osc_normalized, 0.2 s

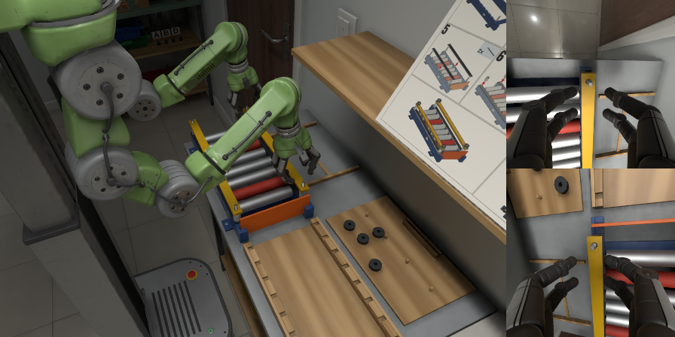R 479 -128 114, 21 0 -98, -98 4 -21, 39, tips 18 -28 146, 18 28 147, -18 28 147, -18 -28 146. L 475 206 119, 17 1 -98, 98 -1 17, 39, tips 18 28 146, 18 -28 147, -18 -28 147, -18 27 147. Base. Camera 118 -758 799, 25 69 -68, 92 -39 -5

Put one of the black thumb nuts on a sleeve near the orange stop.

[0.085, -0.007, 0.051, 0.039, -0.037, -0.166, 0.37, 0.000, 0.000, 0.000, 0.000, 0.000, 0.000, 0.000, 0.000, 0.000, 0.000, 0.000, 0.000, -0.015, 0.207, 0.097, 0.045, 0.086, 0.014, 0.37, 0.000, 0.000, 0.000, 0.000, 0.000, 0.000, 0.000, 0.000, 0.000, 0.000, 0.000, 0.000, 0.000, 0.000, 0.000]
